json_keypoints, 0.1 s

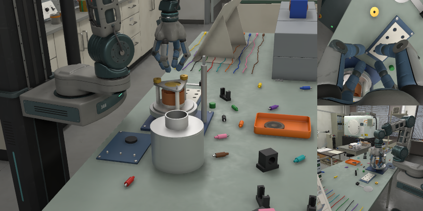R 336 191 129, 0 -1 -100, 100 2 0, 35, tips 0 -27 157, 27 0 157, 0 27 158, -27 0 157. Base. Camera 904 -1099 567, -40 83 -39, 91 42 -4
{"arm": {"points": [336.3, 192.1, 249.3, 308.7, 190.6, 129.3, 363.8, 191.6, 129.3], "thumb": [0.0, -26.9, 157.1], "index": [27.0, 0.0, 157.1], "middle": [0.0, 27.2, 157.9], "ring": [-26.9, 0.0, 157.1]}, "base": [0.0, 0.0, 0.000]}

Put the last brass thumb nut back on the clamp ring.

{"arm": {"points": [318.4, 213.3, 232.9, 293.7, 200.9, 113.0, 343.0, 225.3, 112.9], "thumb": [0.0, -27.0, 157.1], "index": [27.1, 0.0, 157.0], "middle": [0.0, 27.0, 157.9], "ring": [-27.3, 0.0, 157.2]}, "base": [0.2, 0.0, 0.000]}
